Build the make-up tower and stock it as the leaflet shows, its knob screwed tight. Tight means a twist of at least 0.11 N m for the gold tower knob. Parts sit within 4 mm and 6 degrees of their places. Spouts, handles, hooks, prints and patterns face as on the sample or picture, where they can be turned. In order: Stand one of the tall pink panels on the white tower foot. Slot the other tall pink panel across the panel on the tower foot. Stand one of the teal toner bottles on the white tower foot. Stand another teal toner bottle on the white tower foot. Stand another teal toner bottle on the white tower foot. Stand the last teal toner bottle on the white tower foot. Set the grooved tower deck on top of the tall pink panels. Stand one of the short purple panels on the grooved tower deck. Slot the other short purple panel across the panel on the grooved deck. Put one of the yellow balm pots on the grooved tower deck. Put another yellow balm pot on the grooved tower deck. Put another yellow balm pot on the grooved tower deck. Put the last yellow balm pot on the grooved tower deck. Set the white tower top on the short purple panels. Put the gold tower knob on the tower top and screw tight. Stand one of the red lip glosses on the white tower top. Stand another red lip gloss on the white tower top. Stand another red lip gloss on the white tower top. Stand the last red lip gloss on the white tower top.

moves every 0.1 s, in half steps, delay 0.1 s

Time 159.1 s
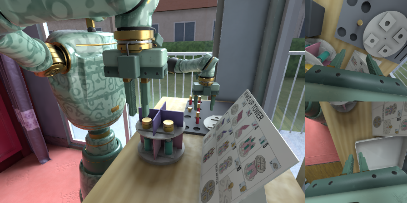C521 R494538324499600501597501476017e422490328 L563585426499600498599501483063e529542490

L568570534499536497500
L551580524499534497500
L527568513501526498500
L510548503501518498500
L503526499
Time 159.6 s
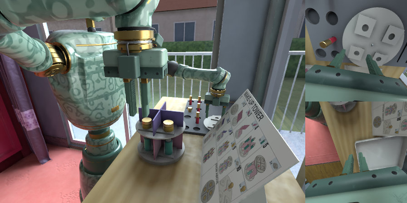C521 R494538324499600501597501476017e422490328 L577601432498600498590501457063e527545486

L501510498499502497500
L500502500
hold
hold
hold
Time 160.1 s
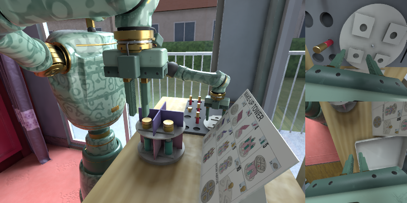C521 R494538324499600501597501476017e422490328 L577604432500600498588499453063e526546485

hold
hold
L499502497
hold
L500500500
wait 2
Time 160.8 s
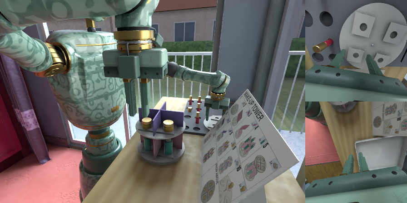C521 R494538324499600501597501476017e422490328 L577604432500600498588499453063e526546485

hold
Le509482508
Le515470511
L500500500e514468508
Le512468507
Le511468504
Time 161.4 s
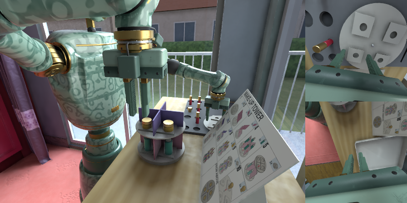C521 R494538324499600501597501476017e422490328 L577604432500600498588499453063e528541486

Le509468501
Le507468500
Le506468497
L500502500e505468496
Le504468493
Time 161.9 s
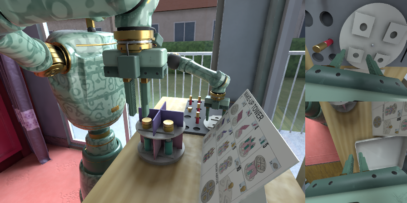C521 R494538324499600501597501476017e422490328 L577604432500600498589499454063e531532486

hold
Le501486498
hold
hold
L497512501
